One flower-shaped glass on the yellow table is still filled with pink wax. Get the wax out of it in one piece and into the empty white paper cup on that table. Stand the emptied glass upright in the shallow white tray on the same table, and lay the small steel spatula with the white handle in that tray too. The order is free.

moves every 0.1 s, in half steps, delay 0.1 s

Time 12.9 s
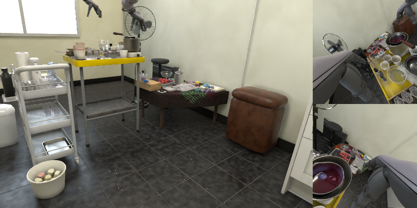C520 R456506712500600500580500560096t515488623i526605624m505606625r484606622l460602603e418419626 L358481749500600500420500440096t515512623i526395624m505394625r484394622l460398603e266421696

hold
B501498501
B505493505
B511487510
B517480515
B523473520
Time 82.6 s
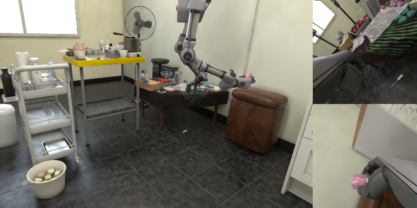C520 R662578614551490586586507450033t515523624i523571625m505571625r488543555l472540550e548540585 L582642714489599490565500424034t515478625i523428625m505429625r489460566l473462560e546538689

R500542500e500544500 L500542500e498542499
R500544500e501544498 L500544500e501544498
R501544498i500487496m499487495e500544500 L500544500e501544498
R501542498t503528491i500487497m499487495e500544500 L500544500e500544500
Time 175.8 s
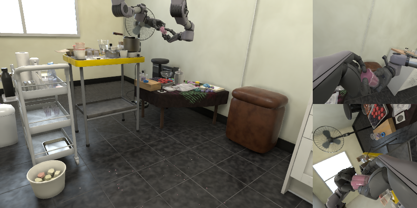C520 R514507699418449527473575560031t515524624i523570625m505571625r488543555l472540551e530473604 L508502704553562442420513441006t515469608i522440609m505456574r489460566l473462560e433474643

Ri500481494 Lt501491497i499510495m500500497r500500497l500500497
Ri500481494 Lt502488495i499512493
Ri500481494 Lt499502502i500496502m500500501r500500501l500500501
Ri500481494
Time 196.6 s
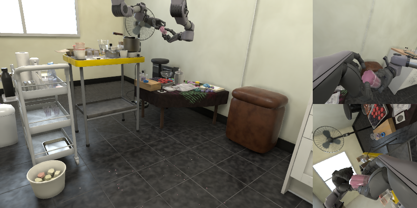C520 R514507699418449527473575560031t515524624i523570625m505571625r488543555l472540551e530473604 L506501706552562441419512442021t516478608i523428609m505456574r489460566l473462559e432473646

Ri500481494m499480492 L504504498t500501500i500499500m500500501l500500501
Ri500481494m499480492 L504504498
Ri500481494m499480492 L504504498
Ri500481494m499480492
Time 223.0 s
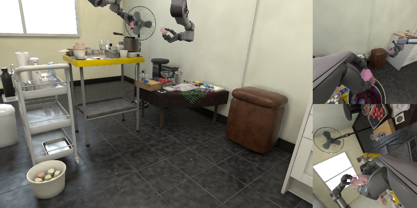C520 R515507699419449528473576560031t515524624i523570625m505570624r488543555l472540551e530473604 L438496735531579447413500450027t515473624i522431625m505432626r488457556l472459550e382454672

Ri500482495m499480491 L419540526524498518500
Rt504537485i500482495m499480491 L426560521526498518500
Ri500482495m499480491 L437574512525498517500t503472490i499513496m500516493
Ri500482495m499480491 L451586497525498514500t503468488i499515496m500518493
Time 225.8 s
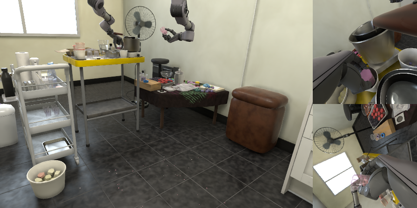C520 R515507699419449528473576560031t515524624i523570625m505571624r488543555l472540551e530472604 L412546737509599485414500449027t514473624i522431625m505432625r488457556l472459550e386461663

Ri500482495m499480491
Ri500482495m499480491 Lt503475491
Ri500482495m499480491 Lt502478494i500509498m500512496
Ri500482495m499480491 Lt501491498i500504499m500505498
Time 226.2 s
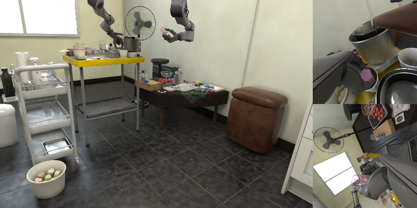C520 R515507699419449528473576560031t515524624i523570625m505571624r488543555l472540551e530472604 L412547737509599485414500449027t514473624i522431625m505432625r488457556l472459550e386461663

Ri500482495m499480491 Lt500501500i500499500m500501500
Ri500482495m499480491 Lm500499500
Ri500482495m499480491 Li500499500m500499500
Ri500482495m499480491 Lt500501500i500499500m500498500
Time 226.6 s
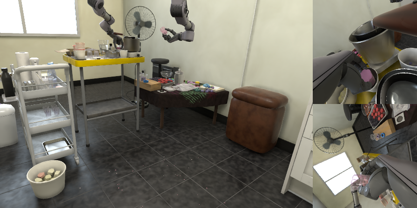C520 R515507699419449528473576560031t515524624i523570625m505571624r488543555l472540551e530472604 L412546737509599485414500449029t514475624i523430625m505432625r488457556l472459550e386461663

Rt506537485i500482495m499480491 Lt500502500i500498500m500497500
Ri500482495m499480491 Lt500503500i500497500m500496500
Ri500482495m499480491 Lt500504500m500496500
Ri500481495m499480491 Li500499500
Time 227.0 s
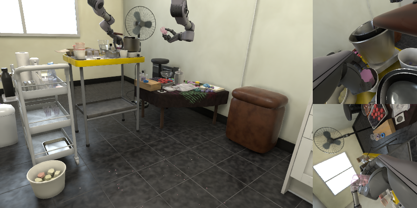C520 R515507699419449528473576560031t516524624i523570625m505570624r488543555l472540551e530472604 L412546737509599485414500449032t514475624i523428625m505430625r488457556l472459550e386461663

Rt504537485i500481495 Lt500505500m500496501
Ri500481495 Lt499505500
Ri500481494m499480491 Lm500495501
Ri500482494m499480491 L498496499t499505501
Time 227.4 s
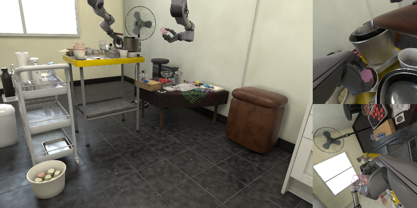C520 R515507699419449528473576560031t515524624i523570625m505570624r488543555l472540551e530472604 L412546737509599485414500449032t515476624i523428625m505430624r488457556l472459550e386461663

Ri500482494m499480491 L498488499t499506501m500495502
Ri500482495 L497478498m500495502
Ri500482495 L495468496500498500500t501502501i500501501m500499501r501503510l501503509
Ri500482495m499480492 L489464491497496498500t502493499i500502500m500504499
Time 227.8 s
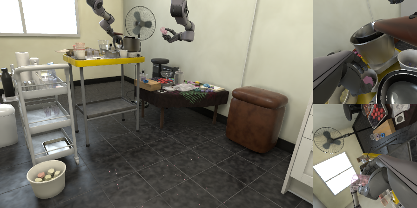C520 R515507699419449528473576560031t515524624i523570625m505570624r488543555l472540551e530473604 L411543737508599485414500449040t513481624i523427625m505425626r488457556l472459550e382460661

Ri500482495 L480464487495494496500t501498500i500501500m500503499
Ri500482495 L480472487495494496500t501499500
Ri500482494m499480491 L487482490497494498500r500500501
Ri500482494m499480491 L494490495t500501500
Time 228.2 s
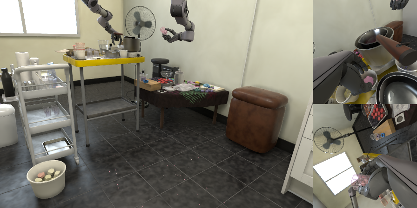C520 R514507699419449528473576560031t515524624i523570625m505571624r488543555l472540551e530472604 L408537734511598483416500446035t515478624i523428625m505428625r489460566l473462559e375457658

Ri500482494m499480491
Ri500482495m499480491
Ri500482495m499480491 L500500500
Ri500482495m499480491
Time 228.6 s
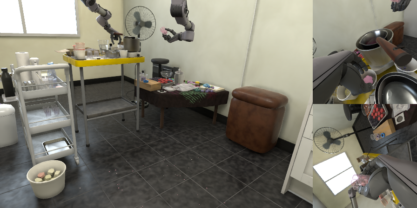C520 R515507699419449528473576560031t515524624i523570625m505570624r488543555l472540551e530472604 L408536734511598483417500445036t515479624i523428625m505428625r489460566l473462559e374456657

Ri500482495
Ri500482495 Lt500501500i500499500m500499500
Ri500482495 L499490504498500499500t500505500i500495500m500495500
Ri500482495 L501476508495500496500t500508500i501492500m500492500
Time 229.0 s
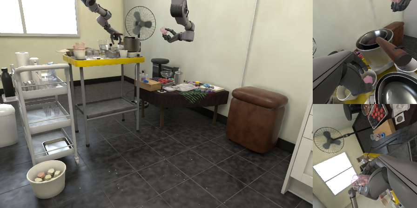C520 R515507699419449528473576560031t515524624i523570625m505571624r488543555l472540551e530473604 L408536734512598483417500445037t515479624i523427625m505427625r489460566l473462559e374456657

Ri500482495 L505452519489498491500t500509500i501491500m500491500
Ri500482495 L512430524483498486500
Ri500482495 L524412524478500483500
Ri500482495 L539406518475502480500
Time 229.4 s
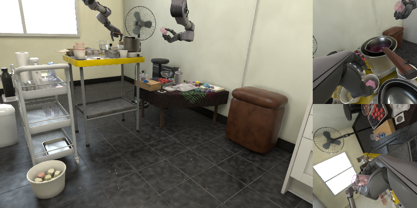C520 R515507699419449528473576560031t515524624i523570625m505571624r488543555l472540551e530473604 L409527737517596476417501444054t515487624i524418625m505418625r489460566l473462559e372453661

Ri500482495 L558414507473502479500
Ri500482495m499480492 L574428497473500479500
Ri500482495m499480492 L588446485475500483500
Ri500482495 L598458478477502484500
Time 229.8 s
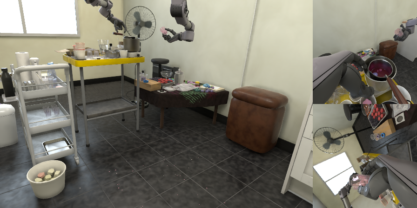C520 R515507699419449528473576560031t515524624i523570625m505571624r488543555l472540551e530473604 L423507738531585458417502444056t515488624i524418625m505417625r489460566l473462559e374451668

Ri500482495m499480491 L604472474478500486500
Ri500482495m499480491 L602482473480500487500
Ri500482495m499480491 L605488470481498488500
Ri500482495m499480491 L604492467483498486500
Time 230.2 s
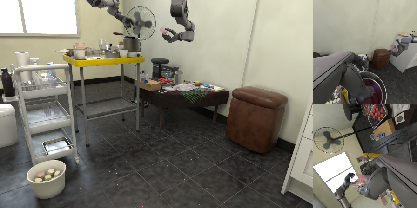C520 R515507699419449528473576560031t515524624i523570625m505571624r488543555l472540551e530473604 L444501732538574445417502444056t515488624i524418625m505417625r489460566l473462559e385458668

Ri500482495m499480491 L604494467483496486500
Ri500482495m499480491 L606494466483496486500
Ri500482495m499480491 L604494467484496485500
Rt504537485i500482495m499480491 L603494466484496485500
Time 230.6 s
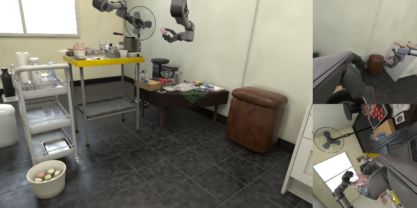C520 R515507699419449528473576560031t515524624i523570625m505571624r488543555l472540551e530472604 L466499724546563438419502442056t515488624i524418625m505417625r489460566l473462559e400466664

Ri500482495m499480491 L602494463481496485500
Ri500482495m499480491 L602494463480496484500
Ri500482495m499480491 L601496462479496481500
Ri500482495m499480491 L598496460479498481500
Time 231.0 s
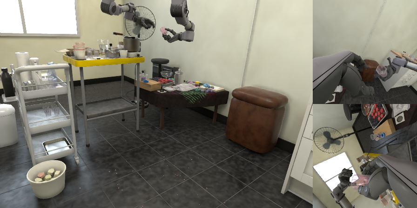C520 R515507699419449528473576560031t515524624i523570625m505571624r488543555l472540551e530472604 L488498717554548431420503440056t515488624i524418625m505417625r489460566l473462559e415470659

Ri500482495m499480491 L582502460483500486500
Ri500482495m499480491 L563510465487500490500
Ri500482495m499480491 L542522469
Ri500482495m499480491 L529528469
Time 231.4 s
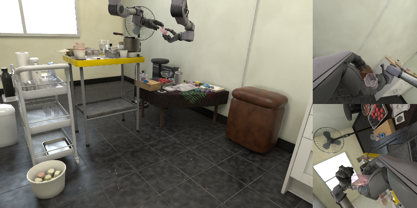C520 R515507699419449528473576560031t515524624i523570625m505571624r488543555l472540551e530472604 L503498709558535427421504439056t515488624i524418625m505417625r489460566l473462559e425472656

Rt505537485i500482495m499480491 L524526473500500500500
Ri500482495m499480491 L518520481
Ri500482495m499480491 L510512487
Ri500482495m499480491 L504506495
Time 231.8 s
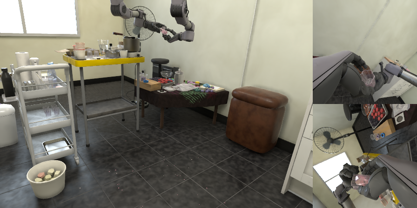C520 R515507699419449528473576560031t515524624i523570625m505571624r488543555l472540551e530472604 L508503704559534427421504439056t515488624i524418625m505417625r489460566l473462559e429472652

Ri500482495m499480491 L501502498
Ri500482495m499480491
Ri500482495m499480491
Ri500482495m499480491
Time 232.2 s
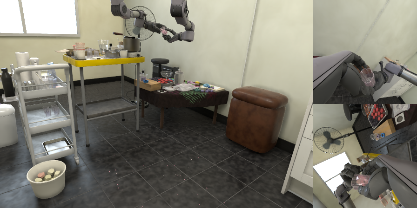C520 R515507699419449528473576560031t515524624i523570625m505571624r488543555l472540551e530472604 L509503703559535427421504439056t515488624i524418625m505417625r489460566l473462559e430472651

Ri500482495m499480491 Lt500497500i500501500m500501500
Ri500482495m499480491 Lt500494500i500505500m500505500
Ri500482495 Lt500491500i499508500m500508500
Ri500482495 Lt500489500i499510500m500510500
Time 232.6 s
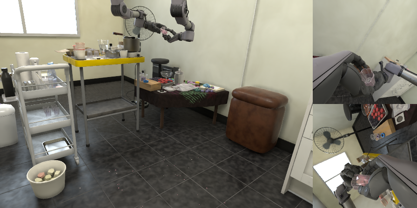C520 R515507699419449528473576560031t515524624i523570625m505571624r488543555l472540551e530472604 L509503703559535427421504439052t515486624i524419625m505419625r489460566l473462559e430472651

Ri500482495 Lt500489500i499511500m500511500
Ri500482495 Lt500502500i500499500m500511500
Ri500482495 Lt501495499i500503499m500501499
Ri500482495m499480492 Lt501487497i500505498m500502497r500500497l500500498
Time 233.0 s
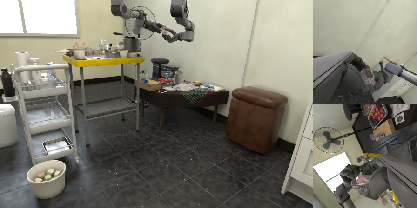C520 R515507699419449528473576560031t515524624i523570625m505571624r488543555l472540551e530473604 L509503703559535427421504439041t515482625i523425626m505428627r489460566l473462559e430472651

Ri500482495 Lt502480496i499509499m500504497
Ri500482495 Lt501487497i500506499m500504498r500500497l500500497
Ri500482495m499480491 Lt501490498r500500497
Ri500482495m499480491 Lm500505499l500500498
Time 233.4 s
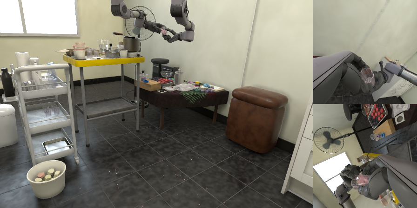C520 R515507699419449528473576560031t515524624i523570625m505571625r488543555l472540551e530472604 L509503703559535427421504439039t515479624i523425625m505426625r489460563l473462557e430472651

Ri500482495m499480491 Lt501489498i499507499r500500497l500500498
Ri500481495m499480491 Lt501487498i499508499m500506499r500500497l500500498
Ri500481495m499480491 Lt501486497l500499498
Ri500481494m499480491 Lm500507498r500499497l500499498
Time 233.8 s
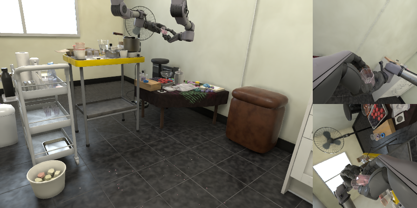C520 R515507699419449528473576560031t515524624i523570625m505571624r488543555l472540551e530472604 L509503703559535427421504439039t515479624i523425625m505427625r489460559l473462554e430472651

Ri500481494m499480491 Li499508499l500499498
Rt504532488i500484495m499482493 Lt501485497i499509499l500499498
Rt502514497i500493499m499492498 Lr500499499
Rt500499500i500501500m500500501
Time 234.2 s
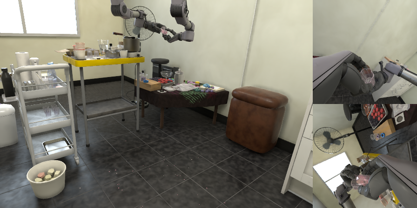C520 R515507699419449528473576560031t515524624i523570625m505571625r488543555l472540551e530472604 L509503703559535427421504439039t515479624i523425626m505427625r488459557l472461552e430472651

Rm500501500
Ri500501500 Lr500499499l500499499
Rt500500499m500500499
Rt500498500i500502500m500501500
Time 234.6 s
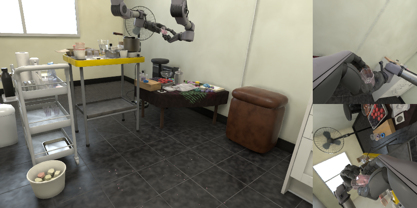C520 R515507699419449528473576560036t515522624i523572625m505573625r488543555l472540551e530472604 L509503703559535427421504439039t515479624i523425626m505427625r488458556l472460551e430472651

Rt500494500i501506500m500506500r500499502l500499502
Rt500491501i501510500m500511500r500499505l500499504
Rt500490501i501511500m500514500r500499505l500499504
Rt500493500i501507500m500508500r500499505l500499505
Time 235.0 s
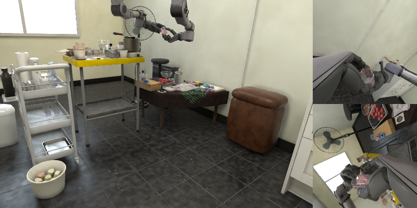C520 R515507699419449528473576560050t515515624i523580625m505581625r488542558l472539554e530473604 L509504703559535427421504439039t515479624i523425626m505427625r488457555l472460551e430472651

Ri500502500m500502500r500499505l500499504
Ri500499500m500497500r500499505l500499504
Rr500499504l500499502
hold
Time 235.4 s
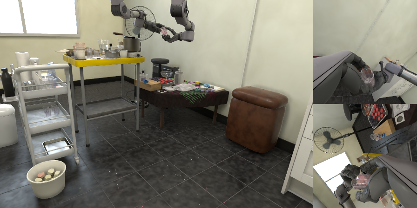C520 R515507699419449528473576560059t515510624i524584625m505585625r489541565l473538559e530473604 L509503703559535427421504439039t515479624i523425626m505427625r488457555l472460551e430472651

Rm500499500
hold
L495494506
L486484515
